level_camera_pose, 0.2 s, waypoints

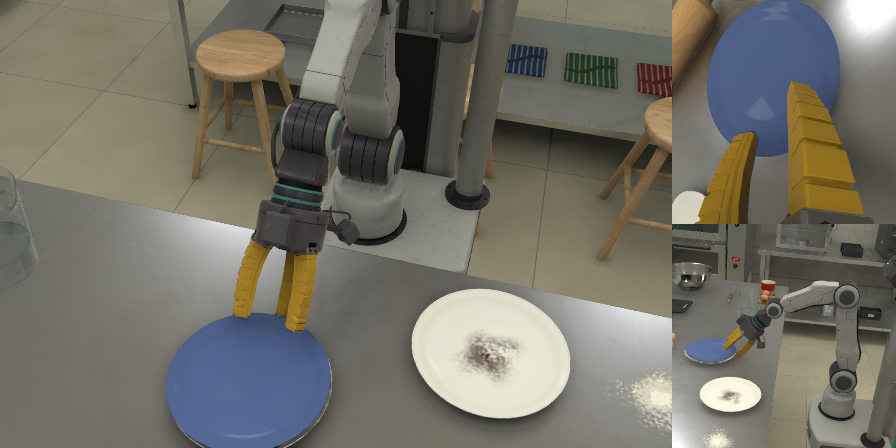R -78 711 569, -20 76 -61, -70 32 63, 58. Camera 755, 0 69 72, 100 0 0
R481678392480576439430532563058

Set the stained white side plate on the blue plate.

R484674394481576438429532562070
